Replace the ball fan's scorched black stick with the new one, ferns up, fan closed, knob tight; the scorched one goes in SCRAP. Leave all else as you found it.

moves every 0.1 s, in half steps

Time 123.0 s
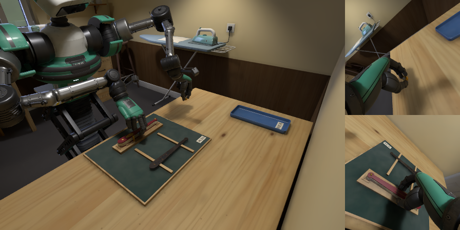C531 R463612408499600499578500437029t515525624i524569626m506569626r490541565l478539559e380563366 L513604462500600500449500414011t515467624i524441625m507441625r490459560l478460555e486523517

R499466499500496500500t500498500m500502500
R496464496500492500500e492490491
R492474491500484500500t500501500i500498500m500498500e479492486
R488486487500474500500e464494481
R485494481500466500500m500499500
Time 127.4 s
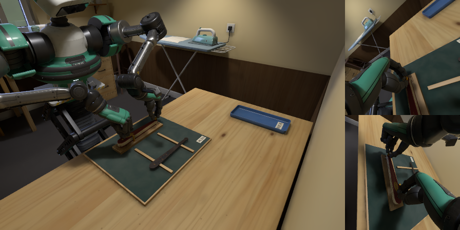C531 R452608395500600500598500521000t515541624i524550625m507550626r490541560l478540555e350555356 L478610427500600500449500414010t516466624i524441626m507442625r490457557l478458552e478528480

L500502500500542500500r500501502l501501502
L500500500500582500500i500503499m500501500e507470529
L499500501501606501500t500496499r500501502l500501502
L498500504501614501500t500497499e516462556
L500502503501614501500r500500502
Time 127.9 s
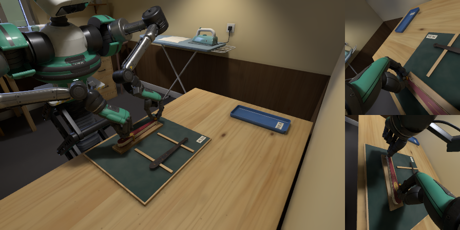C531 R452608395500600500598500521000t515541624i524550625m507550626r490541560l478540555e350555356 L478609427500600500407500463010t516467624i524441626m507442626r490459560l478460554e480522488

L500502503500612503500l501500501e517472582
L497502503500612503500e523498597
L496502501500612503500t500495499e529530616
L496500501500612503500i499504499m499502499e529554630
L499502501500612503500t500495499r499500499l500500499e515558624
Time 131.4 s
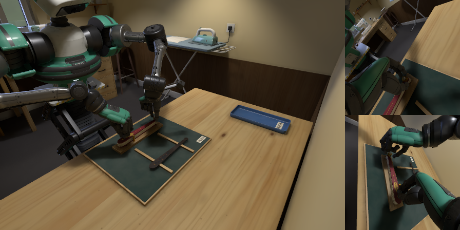C531 R452608395500600500598500521000t515541624i524550625m507550626r490541560l478540555e350555356 L479610427500600500533500406023t515472624i524434626m506435626r490460563l478460556e480539480

L500498500t500501500i500499499m500498499l500500502
L500494500t500503500i500497499m500497499r500500502
L500488500r500500502
Li500498500l501500501
hold
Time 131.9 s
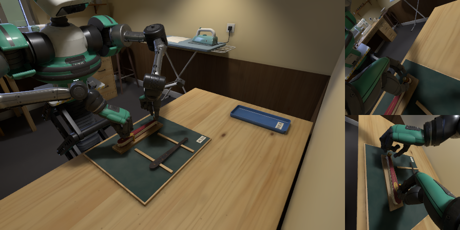C531 R452608395500600500598500521000t515541624i524550625m507550626r490541560l478540555e350555356 L479608427500600500533500406028t515475624i524431625m506432625r490460565l478460558e480539481

hold
L500500500499458501500l500501501
L500498500497414500500e516512529
L503500503499390499500
L501500504499388499500e527504559
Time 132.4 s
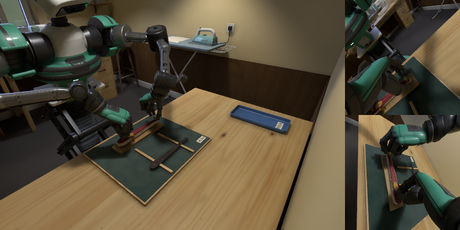C531 R452608395500600500598500521000t515541624i524550625m507550626r490541560l478540555e350555356 L479608427500600500572500430029t515475624i524431625m506431625r490460566l478461560e482541485

L500500503500386500500
L499498501499386499500
L499498501497386500500e523498600
L498498504497388500500
L500498503497388500500e510486607
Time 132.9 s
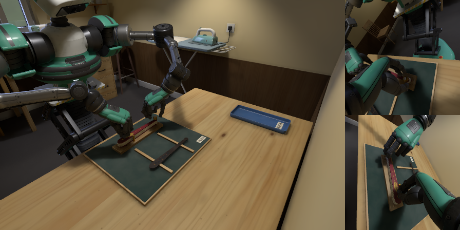C531 R452608395500600500598500521000t515541624i524550625m507550626r490541560l478540555e350555356 L479608427501600501599499510029t515475624i524431625m506431625r490460566l478461560e488540507

L499498501499386499500
L499498501499386499500e495474596
L499496501497388500500
L497498503497402500500e487456560
L497500503499416499500
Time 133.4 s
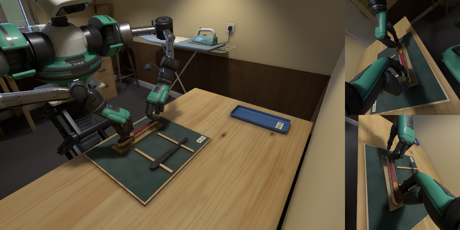C531 R452608395500600500598500521000t515541624i524550625m507550626r490541560l478540555e350555356 L480607427500600501549499587029t515475624i524431625m506431625r490460566l478461560e487534528

L499498501499426499500
L497500500499430499500e494472511
Re501502499 L497500500499430499500e498504513
Re501498499 L497500500500430500500e504534510
L501496499499420499500e507552505
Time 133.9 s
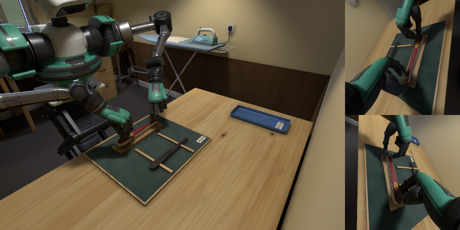C531 R452608395500600500598500521000t515541624i524550625m507550626r490541560l478540555e350555356 L479608428500600501483499599029t515475624i524431625m506431625r490460566l478461560e485531531

L501498499500404497500
L501498499499390496500
L500496497499386496500
L500498497497386497500e508508398
L500500497500388497500e501502388
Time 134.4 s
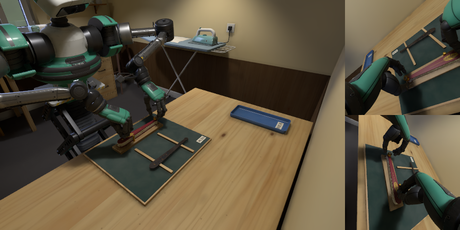C531 R452608395500600500598500521000t515541624i524550625m507550626r490541560l478540555e350555356 L479607428500600500418500557029t515475624i524431625m506431625r490460566l478461560e488537518

L500500497501388499500e493500385
L499500499501386499500
L497500500501386499500e480508397
L497502500501388499500e472480404
L500500500501388499500e465450410
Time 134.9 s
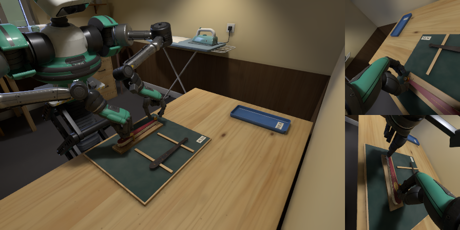C531 R452608395500600500598500521000t515541624i524550625m507550626r490541560l478540555e350555356 L478608427500600499410499456029t515475624i524431625m506431625r490460566l478461560e485537493

L500498500501388499500e459440419
L500496500501412499500e466456442
L501496499500454500500
L500500500
hold
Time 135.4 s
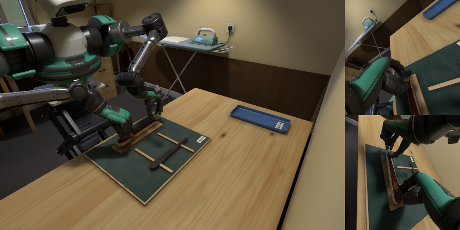C531 R452608395500600500598500521000t515541624i524550625m507550626r490541560l478540555e350555356 L478608427500600500450500414029t515475624i524431625m506431625r490460566l478461560e479529482

hold
L499506499t500499500i500502500m500501500
L499512499t500495499l501500499
Lt500498500l501500500
Lt500496500i500504500m501506500
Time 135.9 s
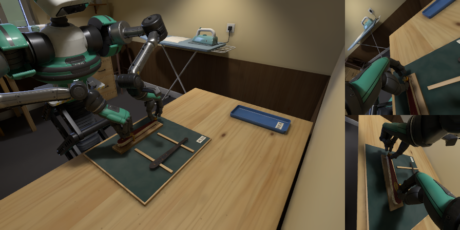C531 R452608395500600500598500521000t515541624i524550625m507550626r490541560l478540555e350555356 L478610427500600500449500414025t515473624i524432625m506432625r490460566l479461559e479530481

Lt500497500i500504500m501509500
Lt500496500i500505500m500504500
Lt500496500i500505500m500504500
L500500500i500505500
Lt500496500
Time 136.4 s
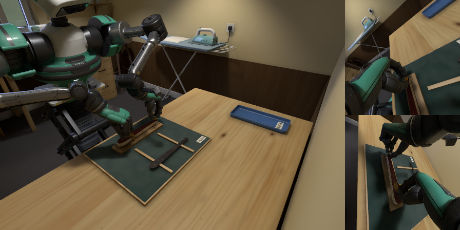C531 R452608395500600500598500521000t515541624i524550625m507550626r490541560l478540555e350555356 L478610427500600500449500414013t515468624i524440625m507440625r490460566l479461560e479530481

Lt500495498i499502499m500502499r500500499l500500499
Lt501489496i499504498m499504498r500500497l500500498
L500500500500508500500t502485495i499506498m499506497l501500497
L500498500501542501500m499506497r500500497e501480510
L500498503501582501500i499508497m500507497r500500497l501499497
L498498504501606501500t501487496i498509497
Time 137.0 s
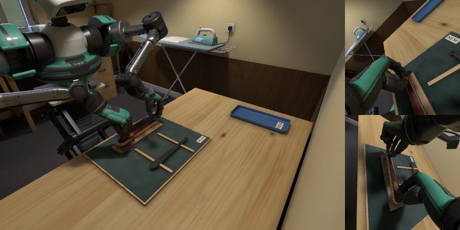C531 R452608395500600500598500521000t515541624i524550625m507550626r490541560l478540555e350554356 L478610427500600500428500431008t516464623i524440625m506442624r490460562l479461556e479527483

L498500504501612501500r500500497l500500498e517464560
L500498503501612501500m500506498r500499497l500500498
L499498501500612503500e514470579
L499500501500612503500t500486495r500499498l500499498e521490597
L497500503500612503500e527526616
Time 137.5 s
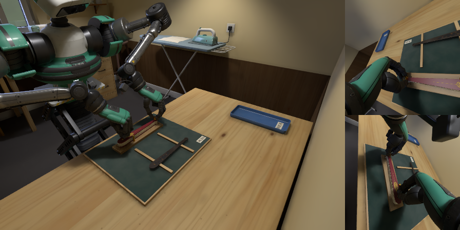C531 R452608395500600500598500521000t515541624i524550625m507550626r490541560l478540555e350555356 L478609427500600501402499520009t516465624i524441625m506442625r490459558l479460553e483520502

L497500503499612501500t499487496i499507498r500499498l500499498e525544626
L499500501499610501500e512552621
L500500500500606503500t500488496m500505498r500499499l500499499
L500500503500600503500t500489497i499506498r500499499
Re501500501 L500500503500590503500t501490497e491484535
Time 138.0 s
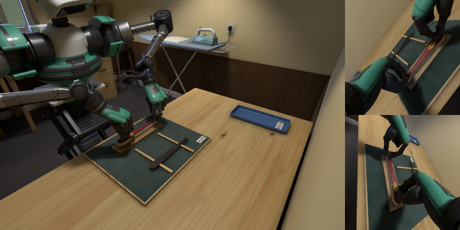C531 R452608395500600500598500521000t515541624i524550625m507550626r490541560l478540555e350555356 L479609428500600501457499590009t515465624i524441625m506442625r490458556l478459551e486528527

L501500501500576503500m500505498r499499499
L501500499500566503500t501491497i498505498m500504498
L501502499500562500500i499504498e505524506
L500500500500566500500i499504499m500503499r500499500
L501500501501570501500t501489497
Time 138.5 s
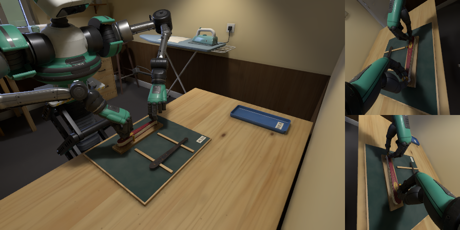C531 R452609395500600500598500521000t515541624i524550625m507550626r490541560l478540555e350556356 L479609428501600500515500599009t515466624i524441625m506442624r490457556l478458551e486529529

L501498501500574503500t501487496i498506498m500505498
L500500500500586503500
L500500500499602501500t500489497
L501500499499612501500t500490497i499506498e508532417
L501500499500614500500
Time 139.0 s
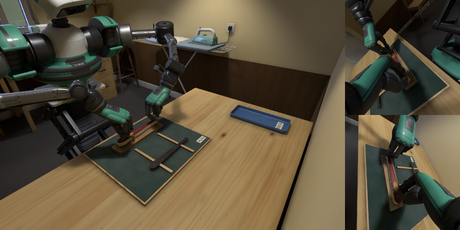C531 R452608395500600500598500521000t515541624i524550625m507550626r490541560l478540555e350555356 L480609427500600500580500560009t515465624i523441625m507442624r490457556l478458551e488540519

L501498499501614501500m499504498e495512394
L500500500501612501500
L501498499501612501500t501490497e481504396
L501500499501612499500m500504499
L501498499501614499500e472494409
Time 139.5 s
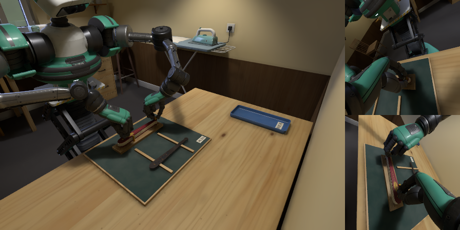C531 R452608395500600500598500521000t515541624i524550625m507550626r490541560l478540555e350555356 L479609427499600499595501469009t515465624i524441625m506442624r490457556l478458551e485543494

L499500499501614499500
L501498499501614499500e473484438
L501500499501608499500t500493498i499504499m500503499
L503498500500574497500t500497499i500502499m500501499
L501498501500534497500t500501500i500499500m500499500
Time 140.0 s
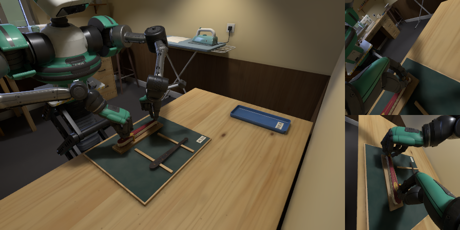C531 R452608395500600500598500521000t515541624i524550625m507550626r490541560l478540555e350555356 L478610427499600500536500407010t515466624i524440625m506442625r490457556l478458551e480540481

Lt500501500m500499500
Lt500502500i500498500m500498500
Lt500502500i500498500m500497500
Lt500504500i500496500m500495500r500501501l500500501
L500500500t500504500r500502503l500501504
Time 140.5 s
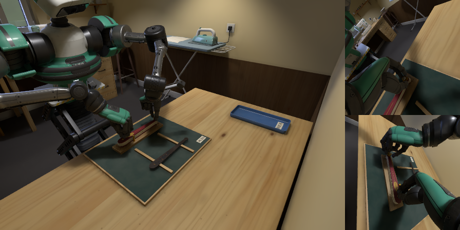C531 R452608395500600500598500521000t515541624i524550625m507550626r490541560l478540555e350555356 L479609427500600500533500406017t515469624i524437625m506438625r490457556l478458551e480540481

Li500497500m500497500r500501503l500501503
Lr500501506l501502505
Lt500502500i500498500m501498500l501500503
L500494500t500503500i500497500m501496500r500500503l500500503
L500488500i500497500r500500502l500500502
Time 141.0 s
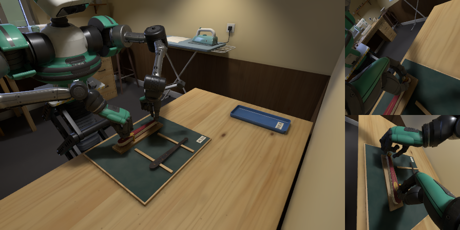C531 R452608395500600500598500521000t515541624i524550625m507550626r490541560l478540555e350555356 L479609427500600500533500406025t515473624i524433625m506433625r490459563l478460557e480540481

Lm500498500r500500502
hold
Lr500500502l501500501
Lr500501501
Lr500501501
L499498501500480500500l500501501
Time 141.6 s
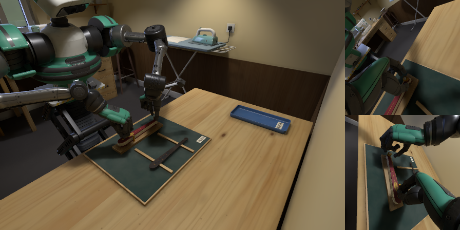C531 R452608395500600500598500521000t515541624i524550625m507550626r490541560l478540555e350555356 L479608427500600500534500406028t515475624i524431625m506431625r490460566l479460559e480540481

L499498501499440499500e508504515
L500500500499406499500
L501500501499390499500e523510549
L500502503500388500500
L500498503500386500500e527500583
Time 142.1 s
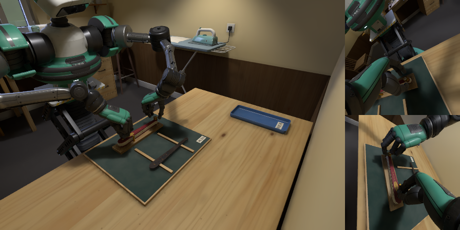C531 R452608395500600500598500521000t515541624i524550625m507550626r490541560l478540555e350555356 L479608427500600501592500460028t515475624i524431625m506431625r490460566l478461560e484542490

L500498503497386500500
L500496503497386500500
L498500504497388500500e514490608
L500498503499388499500
L499498501499386499500
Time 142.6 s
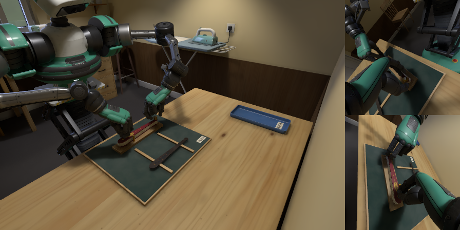C531 R452608395500600500598500521000t515541624i524550625m507550626r490541560l478540555e350555356 L480608427501600501590499545028t515475624i524431625m506431625r490460566l478461560e488540514

L499498501497386500500e492474596
L499498501497394500500
L499498501499410499500e488446546
L497498500499422499500
L499498501499428499500
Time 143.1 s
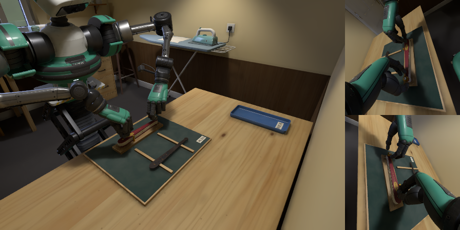C531 R452608395500600500598500521000t515541624i524550625m507550626r490541560l478540555e350555356 L480607427500600500520500598028t515475624i524431625m506431625r490460566l478461560e486530529

L497500503499432499500e494476511
Re500504500 L497500500500434500500e499508511
Re500504500 L499500499500432500500e504538510
L500498497499418499500e508556500
L501498499499400496500
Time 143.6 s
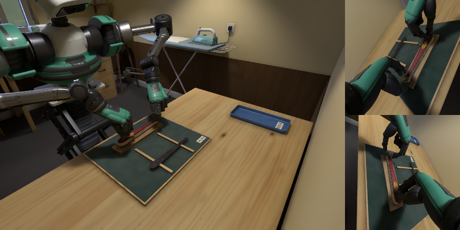C531 R452608395500600500598500521000t515541624i524550625m507550626r490541560l478540555e350555356 L479608428499600501459499591028t515475624i524431625m506431625r490460566l478461560e486533531

L501496499499388496500
L500496497499386496500
L500498497500386497500
L500500497500386497500e500504387
L500500500500388497500e492500386
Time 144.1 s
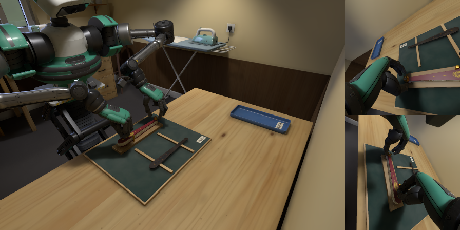C531 R452608395500600500598500521000t515541624i524550625m507550626r490541560l478540555e350555356 L479608427500600499402500518028t515475624i524431625m506431625r490460566l478461560e488538511

L500498500500388497500
L499500499501388499500e479506403
L499502499503386500500e471474405
L499500499503386500500e463444412
L500498500501390499500e461444424
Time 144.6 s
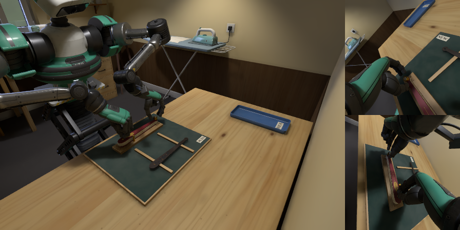C531 R452608395500600500598500521000t515541624i524550625m507550626r490541560l478540555e350555356 L478608427500600500429500430028t515475624i524431625m506431625r490460566l478461560e483534488

L500496500501422499500e470456452
L500498500500462500500
hold
hold
L500498500
hold
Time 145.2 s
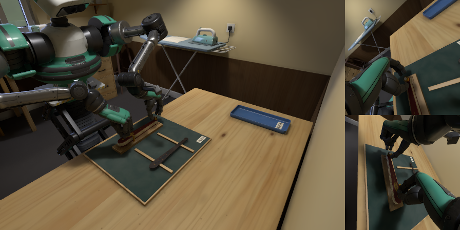C531 R452608395500600500598500521000t515541624i524550625m507550626r490541560l478540555e350555356 L478608427500600500449500414028t515475624i524431625m506431625r490460566l478461560e479529482

hold
L500498500
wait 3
L499506499t501499500
L499512499t501495499i500502499m500502499r500500499l501500499
Lt500498500i500502500m500502500r500500501l501500500
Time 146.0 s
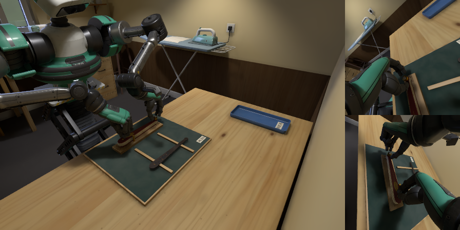C531 R452608395500600500598500521000t515541624i524550625m507550626r490541560l478540555e350555356 L478609427500600500449500414025t515472624i524432625m506432625r490460566l479461559e479529481

Lt500496500i500507500m500507500r500500501
Li500509501m500509501
Lt500497500i500504500m500504500
Lt500497500i500504500m500504500
Lr500500499
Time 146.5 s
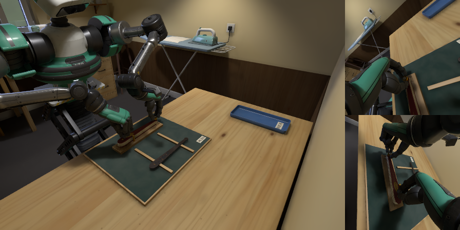C531 R452608395500600500598500521000t515541624i524550625m507550626r490541560l478540555e350555356 L478609427500600500449500414014t515468624i524440626m506440625r490460567l479461560e479530481

Lt500497500
hold
Lt501492498i499505498m500504498r500500498l500499498
Lt501486495i498508497m499507496r500500497l500500497
Lr500500497
L500500500500508500500i499508497m499507497r500500497l501500497
L500500500500542500500t501486495m500507497r500500497
